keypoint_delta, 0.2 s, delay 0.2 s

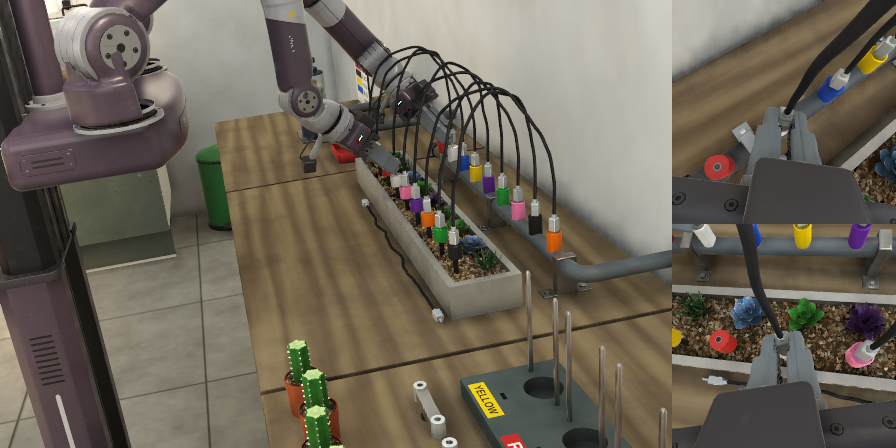R 42 469 1432, 64 71 31, 43 1 -90, 11. L 171 479 1611, 59 71 -40, -56 0 -83, 11. Base. Camera 589, -5 37 93, 99 12 0

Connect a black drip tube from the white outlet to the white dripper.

R501504500502501491493501510 L500504501506500508494500490 B500500500
